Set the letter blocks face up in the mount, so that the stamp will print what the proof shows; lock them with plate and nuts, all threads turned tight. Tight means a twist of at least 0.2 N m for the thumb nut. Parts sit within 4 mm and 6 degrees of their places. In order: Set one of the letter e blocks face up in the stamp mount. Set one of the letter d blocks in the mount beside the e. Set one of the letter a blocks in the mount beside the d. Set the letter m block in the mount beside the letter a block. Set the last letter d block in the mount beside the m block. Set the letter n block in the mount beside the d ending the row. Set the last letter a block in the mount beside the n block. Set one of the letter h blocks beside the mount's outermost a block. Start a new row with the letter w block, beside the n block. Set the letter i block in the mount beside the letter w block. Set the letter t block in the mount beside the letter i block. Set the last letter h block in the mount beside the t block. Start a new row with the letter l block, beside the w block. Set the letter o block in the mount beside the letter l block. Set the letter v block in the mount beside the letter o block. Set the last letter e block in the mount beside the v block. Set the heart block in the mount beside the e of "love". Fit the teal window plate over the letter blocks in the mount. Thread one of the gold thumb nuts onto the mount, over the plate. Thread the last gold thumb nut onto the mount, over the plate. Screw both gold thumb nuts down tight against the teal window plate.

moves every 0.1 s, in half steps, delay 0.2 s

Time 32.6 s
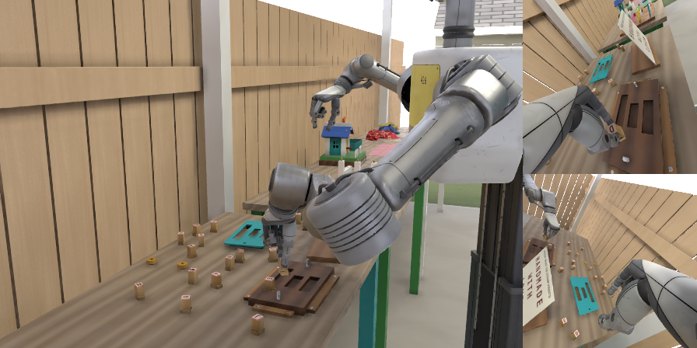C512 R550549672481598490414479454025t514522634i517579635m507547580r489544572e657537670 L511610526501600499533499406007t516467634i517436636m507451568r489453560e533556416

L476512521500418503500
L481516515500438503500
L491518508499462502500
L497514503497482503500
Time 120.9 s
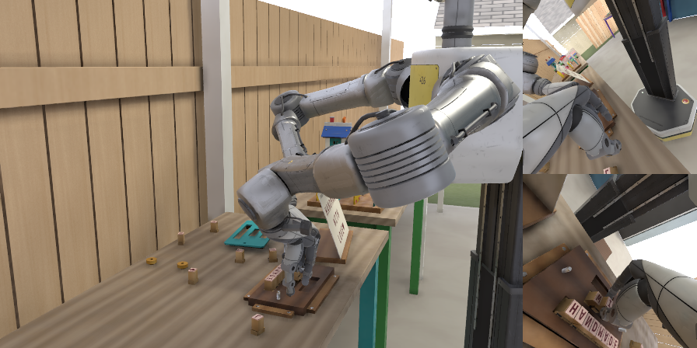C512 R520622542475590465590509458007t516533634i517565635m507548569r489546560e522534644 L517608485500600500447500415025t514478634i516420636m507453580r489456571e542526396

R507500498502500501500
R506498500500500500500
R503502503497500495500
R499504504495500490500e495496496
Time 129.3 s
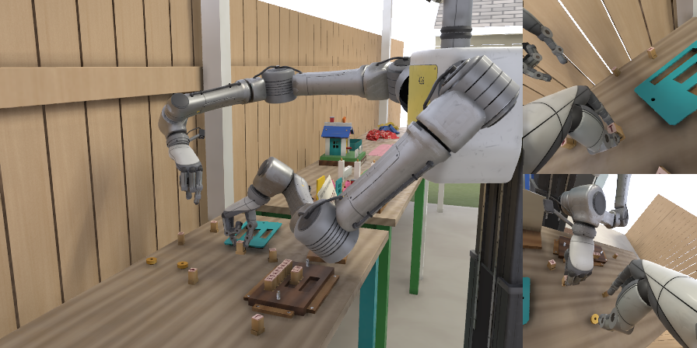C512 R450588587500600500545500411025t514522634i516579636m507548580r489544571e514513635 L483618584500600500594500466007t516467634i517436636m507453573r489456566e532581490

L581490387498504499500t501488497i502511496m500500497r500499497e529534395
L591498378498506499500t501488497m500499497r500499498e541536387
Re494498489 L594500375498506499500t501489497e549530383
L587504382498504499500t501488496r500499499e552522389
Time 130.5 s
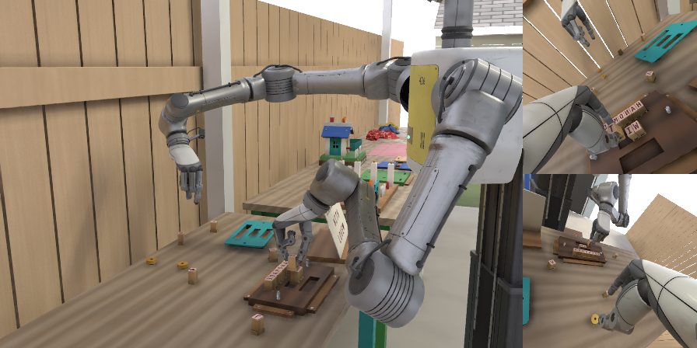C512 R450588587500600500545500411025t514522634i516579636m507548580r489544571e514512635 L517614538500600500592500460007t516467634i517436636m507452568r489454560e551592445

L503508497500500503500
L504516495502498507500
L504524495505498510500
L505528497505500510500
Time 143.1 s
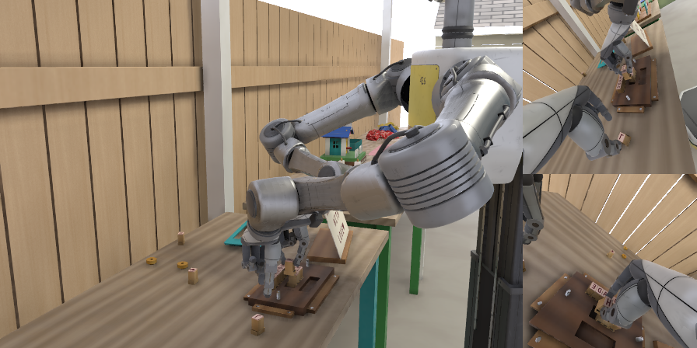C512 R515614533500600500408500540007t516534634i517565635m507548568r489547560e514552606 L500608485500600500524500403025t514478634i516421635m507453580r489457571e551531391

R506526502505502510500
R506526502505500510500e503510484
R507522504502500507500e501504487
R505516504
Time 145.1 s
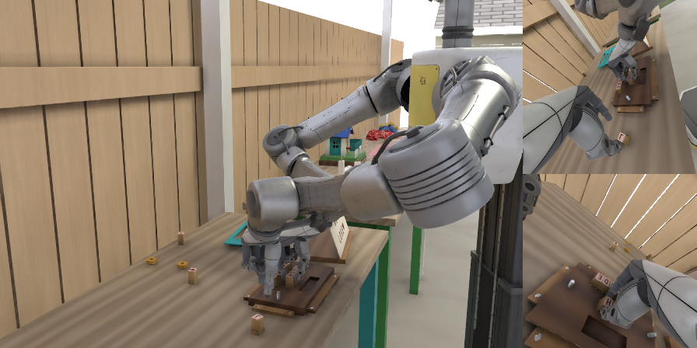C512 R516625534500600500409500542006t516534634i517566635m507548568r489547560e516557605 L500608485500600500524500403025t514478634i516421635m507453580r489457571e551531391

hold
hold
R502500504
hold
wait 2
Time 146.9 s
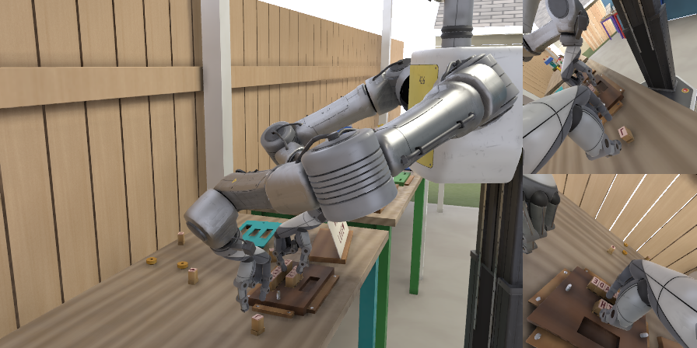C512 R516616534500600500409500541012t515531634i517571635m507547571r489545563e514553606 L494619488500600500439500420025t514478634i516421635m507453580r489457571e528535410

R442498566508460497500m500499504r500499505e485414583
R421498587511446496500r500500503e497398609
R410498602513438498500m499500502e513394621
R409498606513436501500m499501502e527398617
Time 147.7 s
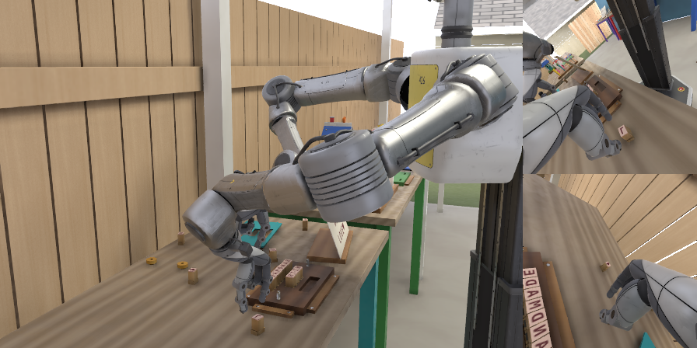C512 R485615567495599516405500470013t515530634i516572635m507546579r489543571e518518643 L494619489500600500439500421025t514478634i516421635m507453580r489457571e528535410

R408500608512434508500m500501501
R408498608511432509500
R409498609509432511500
R409500612508434512500
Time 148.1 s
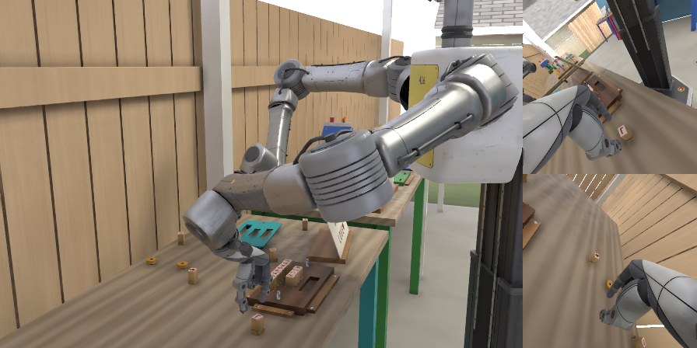C512 R465614589481596519429500430013t515530634i516572635m507547580r489543571e528509655 L494619489500600500439500421025t514478634i516421635m507453580r489457571e528535410

R408502614507434514500
R409504612505436512500
R421512601504442511500
R434520584501450511500
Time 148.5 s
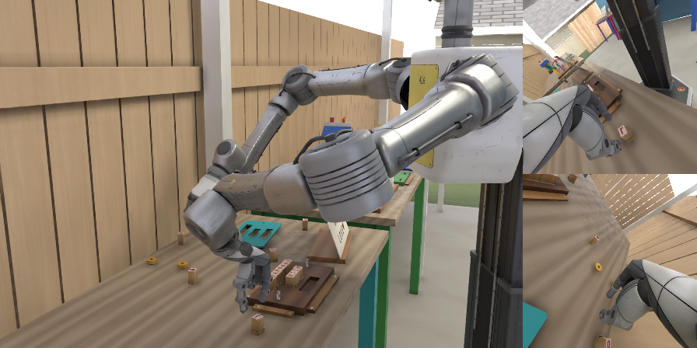C512 R445615612465593512469500405013t515530634i516572635m507547580r489544571e533518661 L494619489500600500439500421025t514478634i516421635m507453580r489457571e528535410

R457522552501468508500
R476516527500484506500
R493506508503494503500
R502502501502498501500
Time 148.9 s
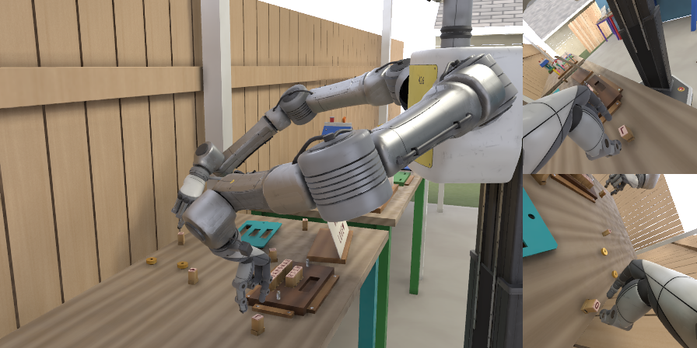C512 R435619624458591502493499400013t515530634i516572635m507547580r489544571e530530656 L494619489500600500439500421025t514478634i516421635m507453580r489457571e528535410

hold
hold
hold
hold
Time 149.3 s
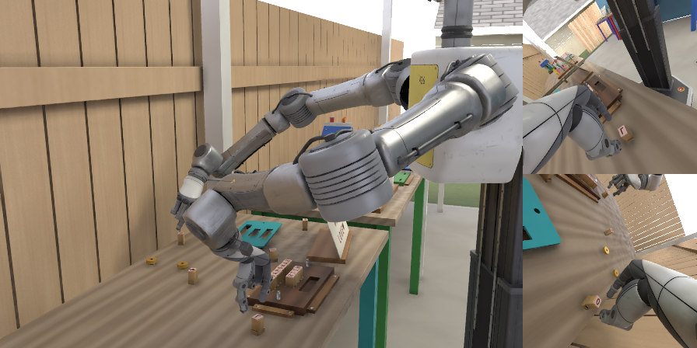C512 R434620624458591502495500400013t515530634i516572635m507547580r489544571e530532654 L494619489500600500439500421025t514478634i516421635m507453580r489457571e528535410

R503496497 L503498497
R504496495 L501498496
hold
hold
L503500500
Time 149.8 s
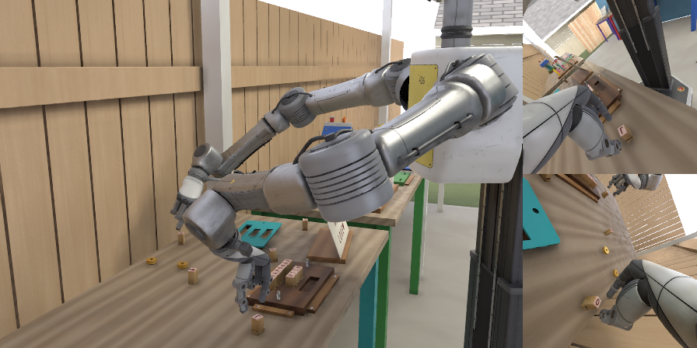C512 R434620624458591502495500400013t515530634i516572635m507547580r489544571e530532654 L494619488500600500439500421025t514478634i516421635m507453580r489457571e528535410

hold
L504502498t501496500i500503500
L507508498i500504500
L510520498500502500500t500499500i499500500
L512532495t500495499i500504499r500500499
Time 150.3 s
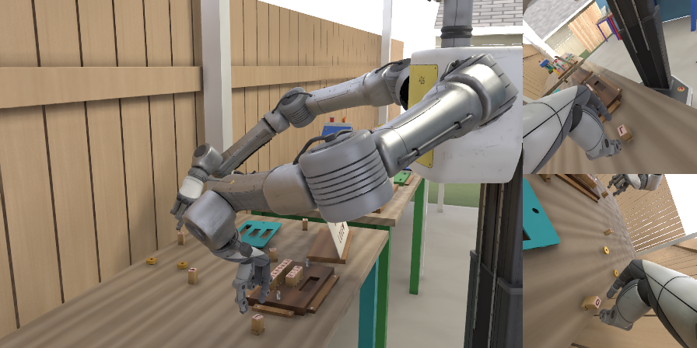C512 R434620624458591502495500400013t515530634i516572635m507547580r489544571e530532654 L494620488500600500439500421022t514476634i517422635m507453580r489457571e529536410

L512534495500502500500t500499500i500501500r500500501
L508526497r500500501
L503514500t500496500i500504500m500500499r500499499
Lt500500501i499500500m500499501r500499500
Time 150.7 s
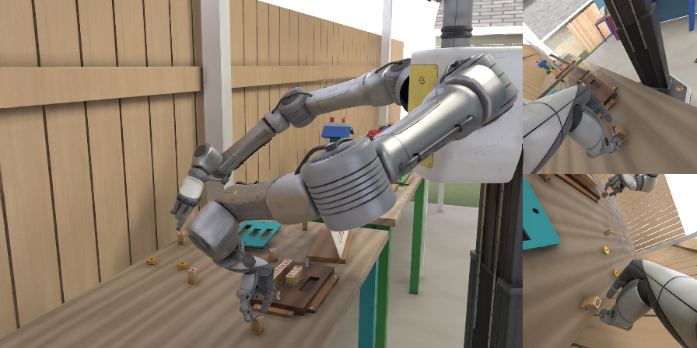C512 R434620624458591502495500400013t515530634i516572635m507547580r489544571e530532654 L496625488500600500438500422017t515473634i516425635m507453580r489457571e529539410

Lt500499500i500501500
Lt500502500i500499500r500500501
hold
Rt499496500i500504500 Lt501496500i500503500
Rt499493500i500507500 Li500504500
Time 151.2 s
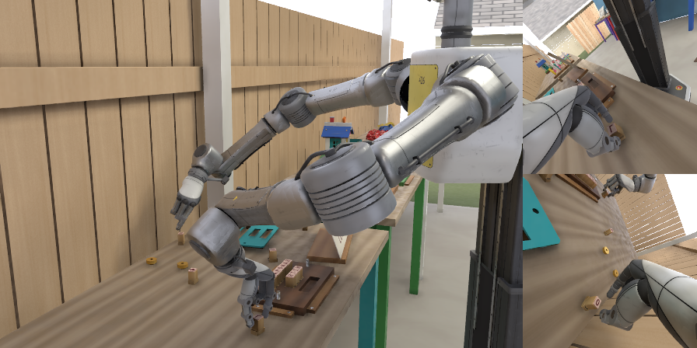C512 R434620624458591502495500400013t515530634i516572635m507547580r489544571e530532654 L496627488500600500438500422017t515472634i516425635m507453580r489456571e529540411

Rt499493500
Lt501496500i500504500
Li500504500
Lt501497500i500504500
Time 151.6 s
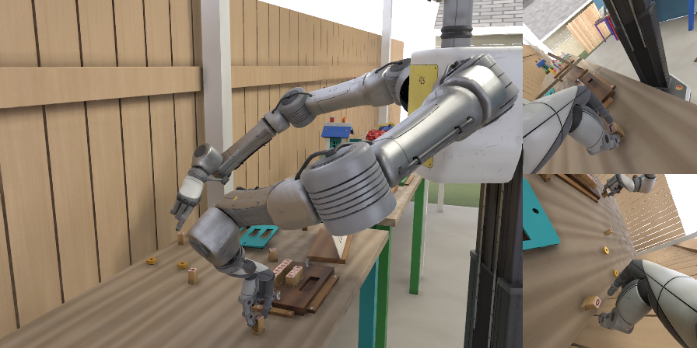C512 R434620624458591502495500400023t514523634i517578636m507547581r489544571e530532654 L496627488500600500438500422012t515468634i517428635m507453580r489456571e529540411

Lt501497500i500504500
Lt500500499i500501500
Lt500496499i500505499m500500499r500500499
Lt500491497i501509497m500500496r500500497
Lt501489497i502510496
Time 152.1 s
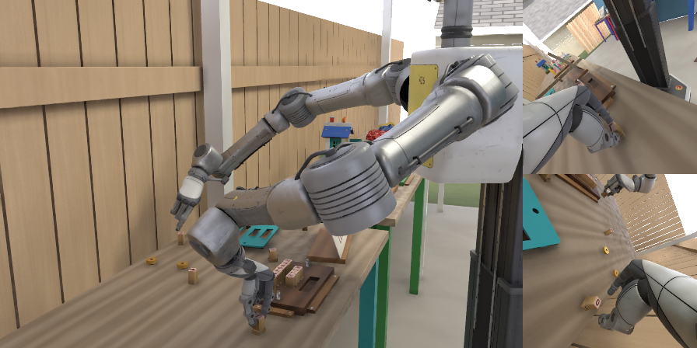C512 R434620624458591502495500400024t514522634i516579636m507547581r489544571e530532654 L496627488500600500438500422007t516466634i517432636m507453580r489456571e529540411

Lt501490497i502509497m500500497r500500497
R504490498 L503490500t500489497i501510497m500500497r500500497
R504480498 L503476500t501490497m500500497r500500497
R503472500 L506450502500502500500t501490497m500500497r500500497
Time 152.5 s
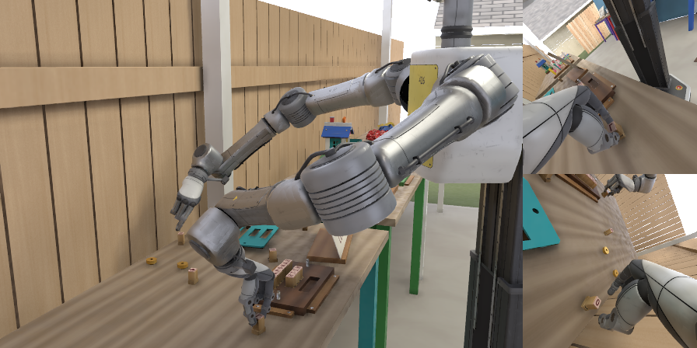C512 R434620624458591502495500400024t514522634i516579636m507547581r489544571e530532654 L496627488500600500438500422006t516465634i517433635m507452577r489456568e529540411

R503472500 L509422508500508500500t501490497m500500497r500499497
R503486500 L520420528500520500500t501490497m500500497r500499497
R504506498 L538444557500538500500t501490497m500500497r500499497e458480538
R501520498 L554474584498556499500t500490497m500500497
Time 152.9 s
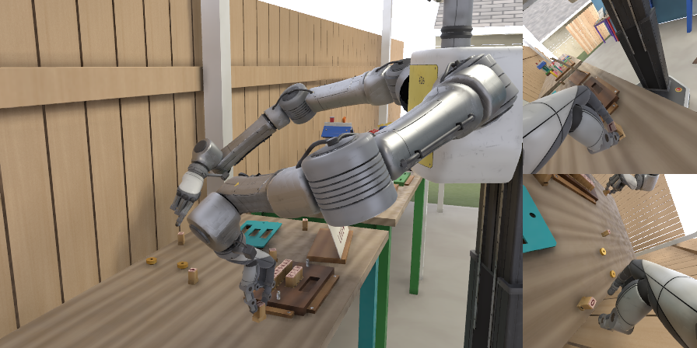C512 R435615624458591502495500400024t514522634i516579636m507547581r489544571e530528655 L497615489500600500435500424006t516464634i517433635m507452572r489455564e528533409

R501524498 L563490604498568499500t500490497m500500497r499499498
R502516501 L571498613500574500500t500490497m500499498
R503504500502500501500 L575500614501576498500t500490497r500499499
R504496498 L577498613501576498500t500490497e440516647
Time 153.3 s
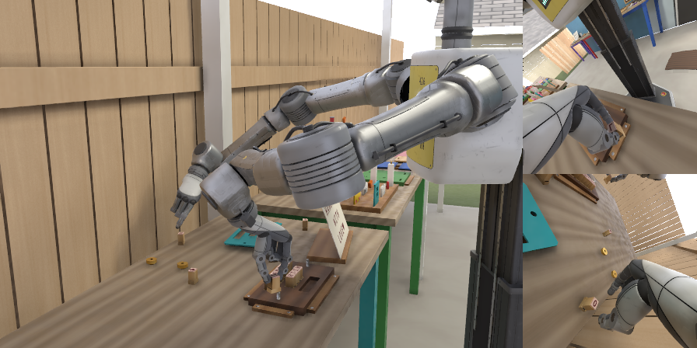C512 R435618623458591502495500400024t514522634i516579636m507547581r489544571e530531654 L506610504500600499413500451006t516464634i517433635m507452569r489455561e519534421

L574498610500576500500t500490497e449512661
L569502603500572500500t500490497
L561508594500562500500t500490497
R503498497 L547514571500548500500t500490497
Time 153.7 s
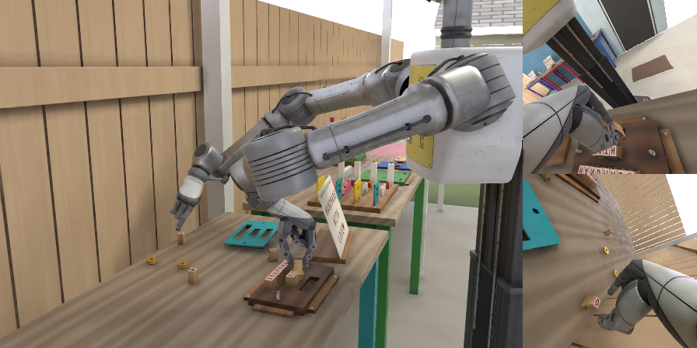C512 R434619624457590502495500400024t514522634i516579636m507547581r489544571e530531654 L521611528500600500400500504006t516464634i517433635m507451568r489454560e507538450

L529514539500528500500t500490497
L515510513502512501500t500490497
L506504502503504500500t500490497
Lt500490497
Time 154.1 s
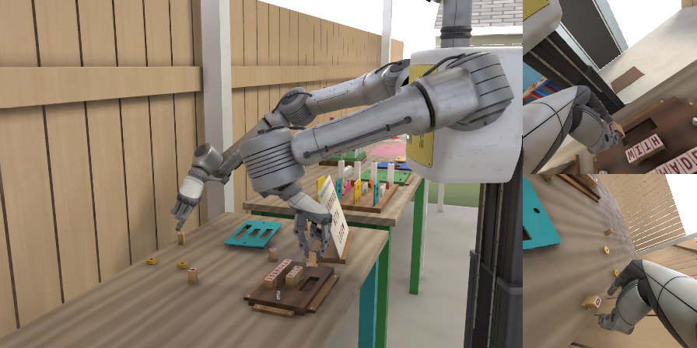C512 R434619624457590502495500400024t514522634i516579636m507547581r489544571e530531654 L531613543500600499408501539006t516464634i517433635m507451568r489454560e505542473

Lt500490497
Lt500490497
Lt500490497
Lt500490497
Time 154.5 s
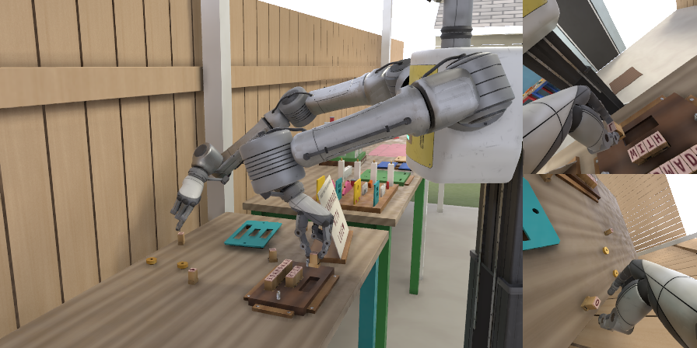C512 R434619624458590502495500400024t514522634i516579636m507547581r489544571e530531654 L531614544500600500409500540006t516464634i517433635m507451568r489454560e505542474

L500500497t500490497
L497502497500500503500t500490497
L498506499502500504500t500490497
L504512498502500507500t500490497
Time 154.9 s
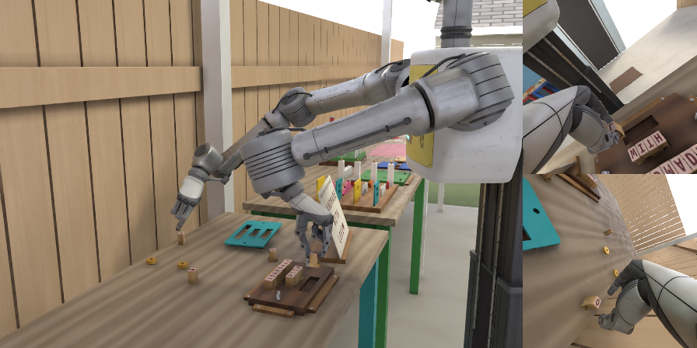C512 R435619624458590502495500400024t514522634i516579636m507547581r489544571e530531654 L531614544500600500408500540006t516464634i517433635m507451568r489454560e505542474

L505520497503500508500t500490497
L505526497505500510500t500490497
L505526497505500510500t500490497
L504522498503500508500t500490497
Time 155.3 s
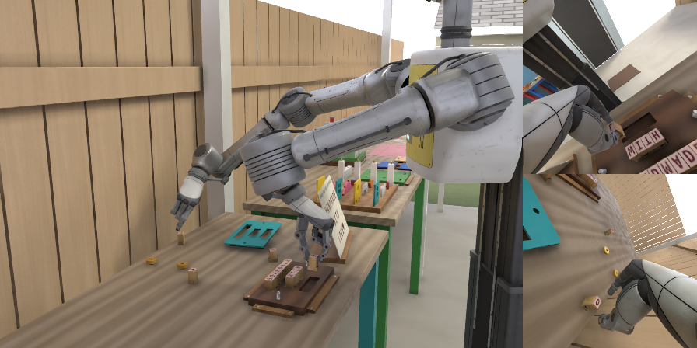C512 R434619624458590502495500400024t514522634i516579636m507547581r489544571e530531654 L531618544495600501409495540006t516464634i517433635m507451568r489454560e506544474

L504516498t500490497
L504512498t500490497
L505506497t500490497
L505502497t500490497
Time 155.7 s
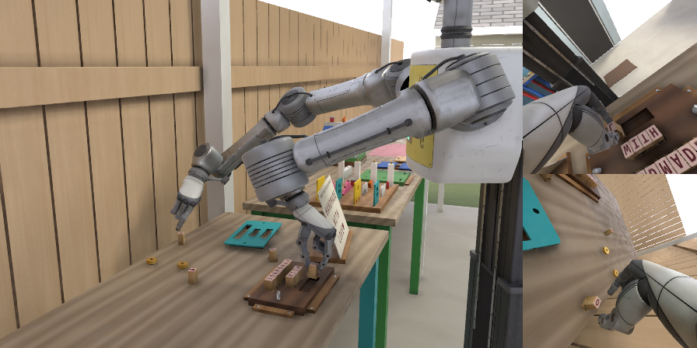C512 R434619624457590502495500400024t514522634i516579636m507547581r489544571e530531654 L531622544491600503409491540006t516464634i517433635m507451568r489454560e507546473

L507500495t500490497
Lt500490497
L500502497497500495500t500490497
L497504500495500488500t500490497
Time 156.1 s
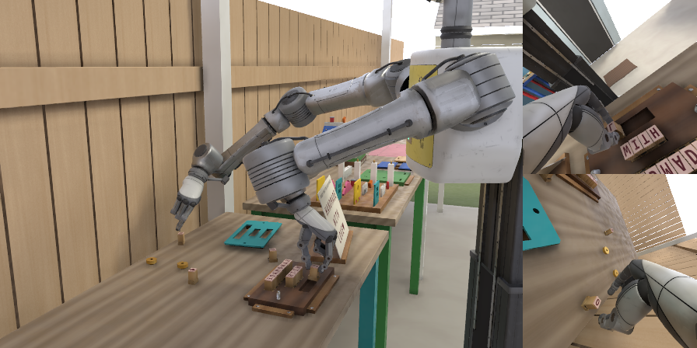C512 R434619624458590502495500400024t514522634i516579636m507547581r489544571e530531654 L532623544491600503409490540006t516464634i517433635m507451568r489454560e507547473

L495504503495500488500t500490497
L496502505496500489500t499490497
L500502503t499490497i502510497
L501502498t499490497
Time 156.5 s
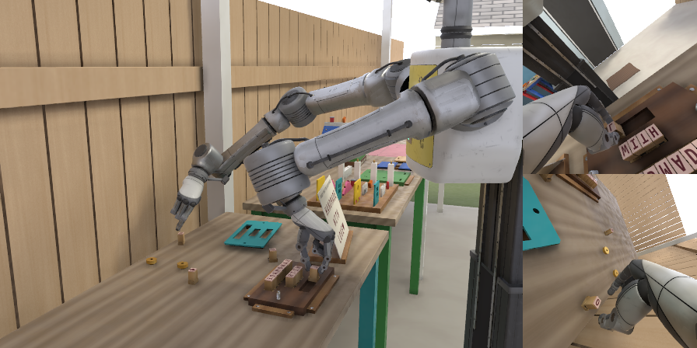C512 R434619624458591502495500400024t514522634i516579636m507547581r489544571e530531654 L531624544497600501409497540006t516464634i517433635m507451568r489454560e507548475

L501504498t499490497
L501504498t499490497
Lt499490497
Lt499490497
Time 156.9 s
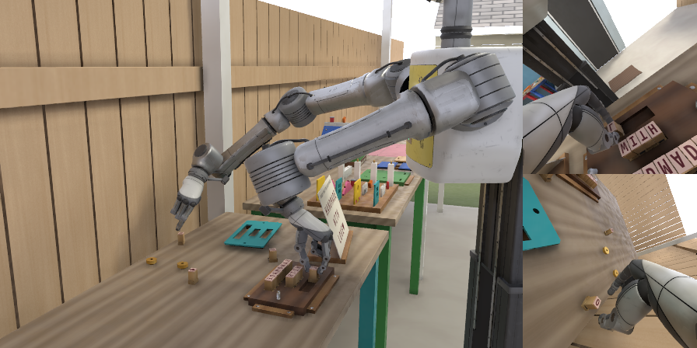C512 R435619624457590502495500400024t514522634i516579636m507547581r489544571e530531654 L531625544500600500408500540006t516464634i517433635m507451568r489454560e508549476

Lt499490497
Lt499490497
Rt501502500i500498500 Lt500493498i501508498
R503504497 Lt500497499i500503499
R504512495t500506499i500494499m500500498r500500499 L503498497t500501500i500499500
R505524494t500501500i500499500m500500499r500500501
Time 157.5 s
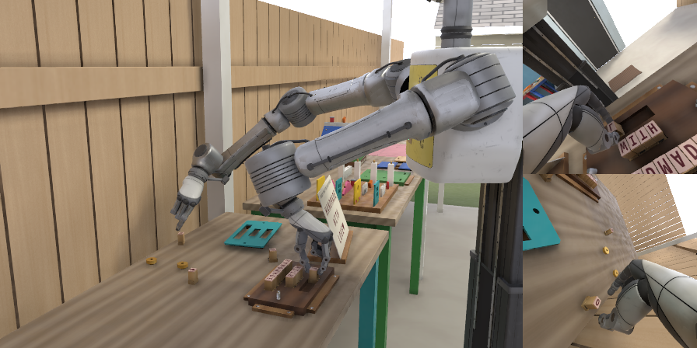C512 R434619624457590502495500400023t514523634i517578636m507547581r489544571e530531654 L531625544500600500408500540006t516465634i517433635m507451568r489454560e508549476

R505532494t500499500m500500501r500500501 L504498495t500501500i500499500
R504530495t500503500i500496500m500499500r500500499 L507498495i500499500
R504518498500500500500t500500501i500499500m500500501r499500500 L508498497t500501500i500499500
R504508498t500501500i500498499r500500501
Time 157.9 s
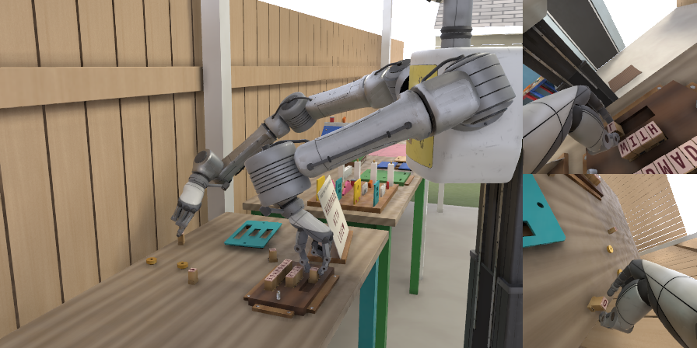C512 R435626623458591502495500400019t514526634i517575635m507547580r489544571e529537652 L531625544500600500408500540009t516466634i517431635m507451568r489454560e508549476

Ri500501500r500500501 L505498497
hold
hold
R503496497i499500500
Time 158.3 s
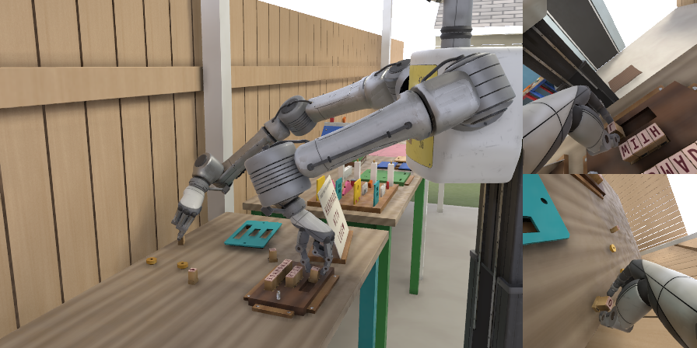C512 R435627623458591502495500400018t515527634i517574635m507547580r489543572e529538651 L532625544500600500408500540011t516468634i517430635m507451568r489454560e508549476

hold
hold
R503494497
hold
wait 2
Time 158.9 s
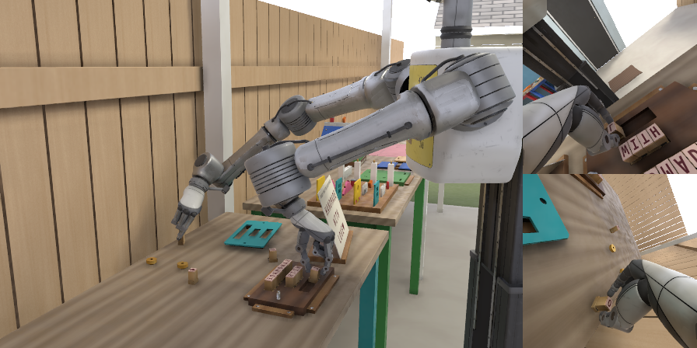C512 R435627623458591502495500400018t515527634i516575635m507547580r489543572e529538651 L532625544500600500408500540011t516468634i517430635m507451568r489454560e508549476

Lt500499499
hold
hold
hold
Lt500499500
hold
hold
Lt500498500
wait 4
Rt500501500i500498500 Lt500499500
Rt500503500i500495500
hold
Rt500503501i500495500
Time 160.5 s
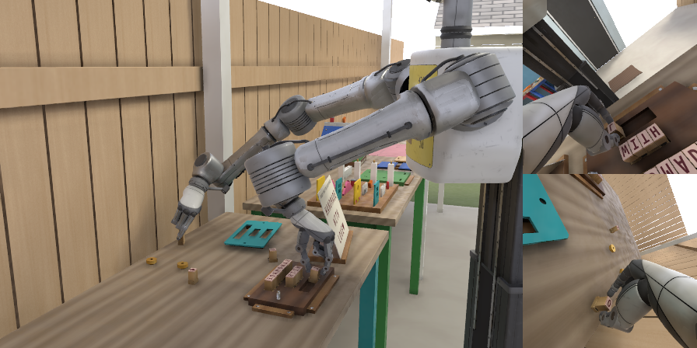C512 R435627623458591502495500400016t515528634i516573635m507547580r489543572e529538651 L532625544500600500408500540010t516467634i517430635m507451568r489454560e508549476

Rt500503500i500495500
Rt501504500i501495500
Rt501504500i501495500
Rt501504500i501495500
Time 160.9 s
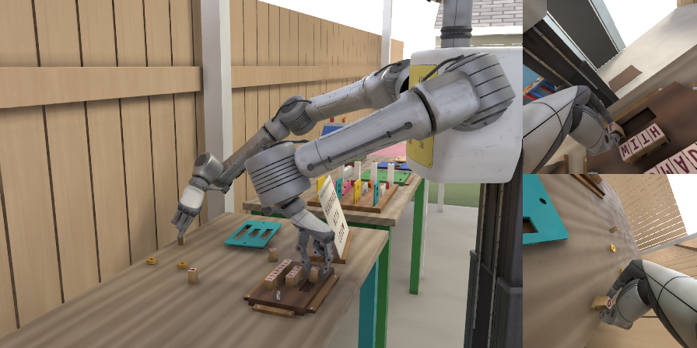C512 R435627623458591502495500400010t515531634i516567636m507547580r489543572e529538651 L532625544500600500408500540011t516467634i517430635m507451568r489454560e508549476

Rt500502499i500496499m500500499r500500499
R504498498t501507498i501492497m500500497r500500497
Rt501511497i502489496m500500496r500500497
Rt501511497i502491497r500500497
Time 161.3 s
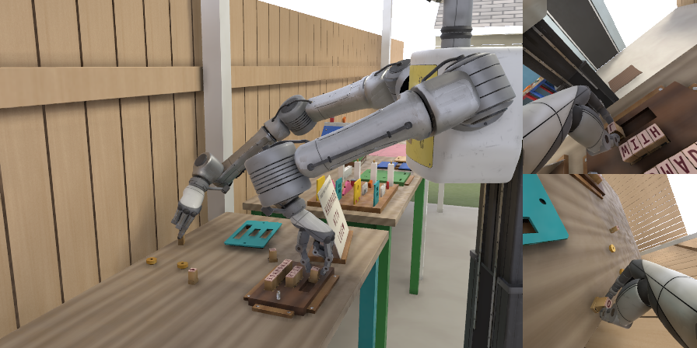C512 R435627623458591502495500400008t515532634i517565636m507547580r489544571e529538651 L532625544500600500408500540011t516467634i517430635m507451568r489454560e508549476

R503494497t501512497i501490497m500500497r500500497 L501496498
R503480497t501512497m500500497r500500497 L501482498
R503460497t501512497m500500497r500500497 L503462497
R504426498t501511497m500500497r500501497 L501432496e483456495
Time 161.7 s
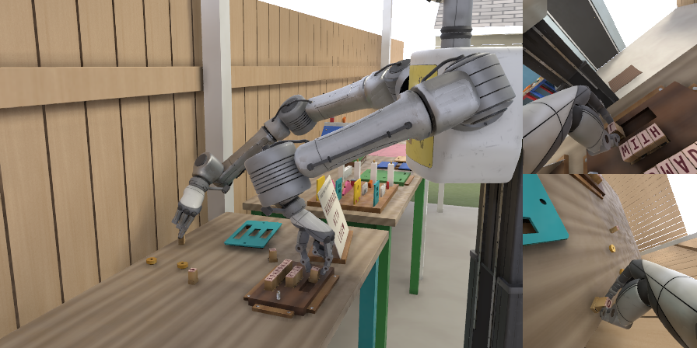C512 R435626623458591502495500400007t516533634i517564635m507547575r489544566e529537652 L532623544500600500408500540010t516467634i517430635m507451568r489454560e508548475

R507404495 L498416490500496500500t500502500m500501504r500502504
R511412491500504500500t501511497m500500497r500501497 L487432472500482500500t499503500i499499500m500502508r500501506
R523442480500512500500 L474464448500464500500m500501508r500501507
R547472453501528498500t501511497m500500497r500501498 L453488411500440500500r500501506
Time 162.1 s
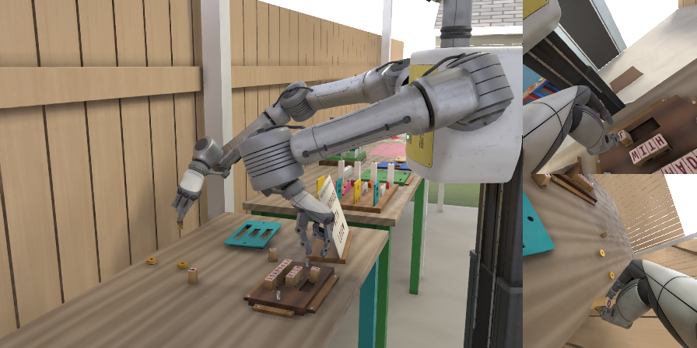C512 R435612623457590502495500400007t516533634i517564635m507548572r489545563e531527656 L531611543500600500408500538010t516467634i517430635m507452570r489455562e505541474

R573490426500544500500 L439496385500420500500i500499500m499499503r500502505
R600498402500556500500t501511497m500501498r500502499 L432500368500410500500m499500502r500501503e551482318
R613494389497564500500 L432500365500406500500t500501501m500500502e567474327
R618494388497568500500 L431498367500406500500m500500502
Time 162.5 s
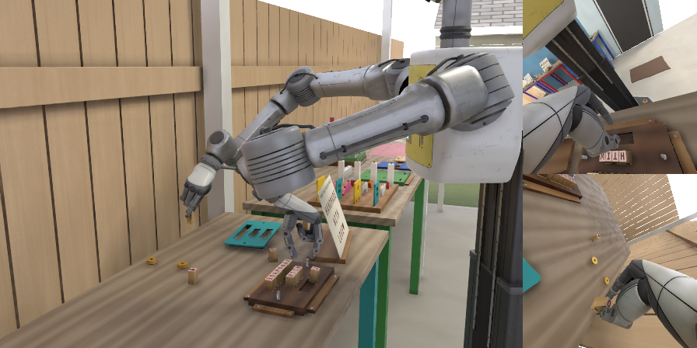C512 R446607613460591513471501404007t516533634i517564635m507548569r489546561e536515663 L521608524499600500400499493013t515469634i516428635m507453577r489457570e507538448

R618498390500570500500 L431498370500408500500m500500502
R617500395501570498500 L437500384500418500500
R618502393501570498500 L447500403500432500500
R616502392503568500500 L466498438500456500500
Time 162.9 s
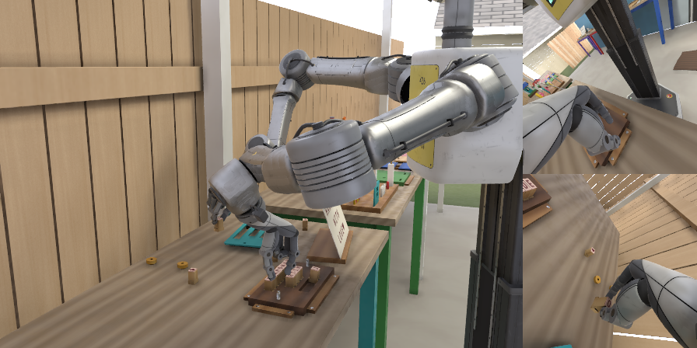C512 R470606591470591529429499429007t516533634i517564635m507549568r489547560e530502658 L506608497500600500426500432014t515470634i517428635m507453579r489457571e524532414

R616502392503568500500e416580362 L484498470500478503500
R616502392503570500500e426594345 L495500490500492503500
R615500391503570500500e441592331
R616500389503568497500e452558306
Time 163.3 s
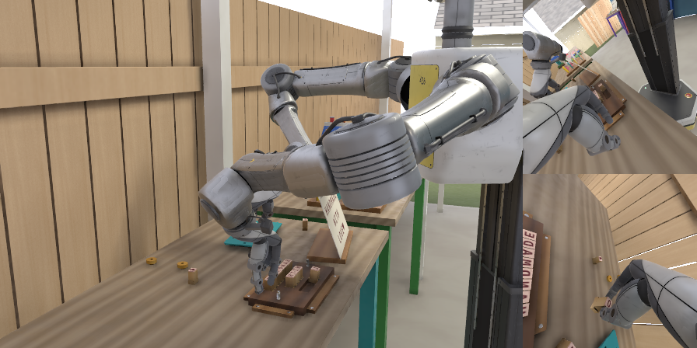C512 R495607570488591539404499471007t516533634i517564635m507549568r489547560e515513637 L500608486500600500448500414014t515470635i517428635m507453580r489457571e535529402

R615504391501566498500e464514290 Le492496506
R604518403501562498500e483488298
R588532418501552498500e500482327
R558534447501536498500e508484382
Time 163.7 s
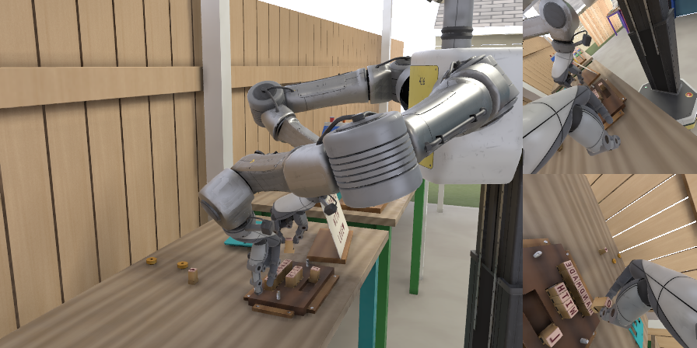C512 R520608546509591541403499523007t516533634i517564635m507549568r489547560e504524590 L500608485500600500448500414014t515470635i517428635m507453580r489457571e535527402

R532526472500520497500e508486430
R514514491e504490471
hold
Rt501511497i502489496
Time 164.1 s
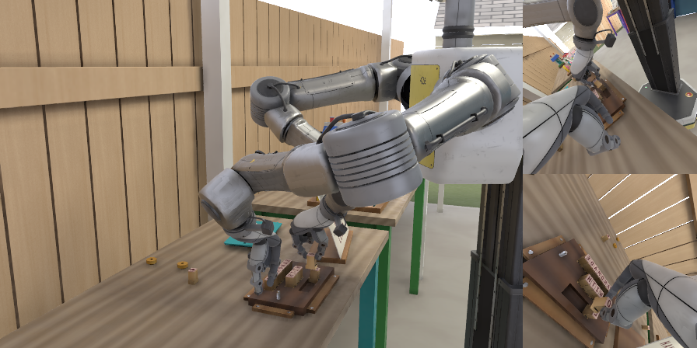C512 R529614539516590539408499539007t516533634i517564635m507549568r489547560e505521572 L500608485499600500448500414014t515470635i517428635m507453580r489457571e534527402

Rt501511497
Rt501511497
Rt501511497
R503500503t501511497 L503498503
